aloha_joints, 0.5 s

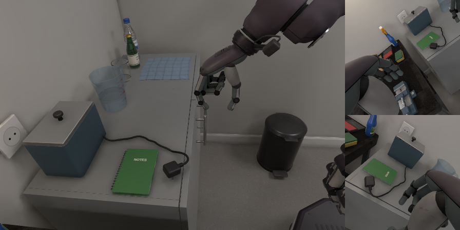R joints -13 26 9 106 -63 31 68, 663 -66 163, 0 11 -99, 100 -3 -1, 28, tips 15 10 140, 15 70 141, 6 35 80, -9 32 70, -23 31 63. L joints 0 -14 16 126 -36 40 33, 476 226 270, 0 0 -100, -100 0 0, 114, tips 15 24 137, 21 -109 141, 4 -109 141, -13 -110 136, -28 -111 118. Torso joints 480. Camera 690 386 501, 16 -76 -63, -99 -13 -9
[-0.008, -0.247, 0.288, 2.203, -0.627, 0.706, 0.576, 1.00, 0.015, 0.024, 0.137, 0.021, -0.109, 0.141, 0.004, -0.109, 0.141, -0.013, -0.110, 0.136, -0.028, -0.111, 0.118, -0.230, 0.445, 0.153, 1.853, -1.094, 0.543, 1.190, 0.25, 0.015, 0.010, 0.140, 0.015, 0.070, 0.141, 0.006, 0.035, 0.080, -0.009, 0.032, 0.070, -0.023, 0.031, 0.063, 0.480]

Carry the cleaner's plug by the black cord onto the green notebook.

[-0.009, -0.248, 0.287, 2.203, -0.624, 0.708, 0.574, 1.00, 0.015, 0.024, 0.137, 0.021, -0.109, 0.141, 0.004, -0.109, 0.141, -0.013, -0.110, 0.136, -0.028, -0.111, 0.118, -0.271, 0.747, 0.082, 1.602, -1.172, 0.451, 1.312, 0.19, 0.015, 0.014, 0.139, 0.015, 0.067, 0.140, 0.006, 0.035, 0.079, -0.009, 0.032, 0.069, -0.022, 0.031, 0.063, 0.480]
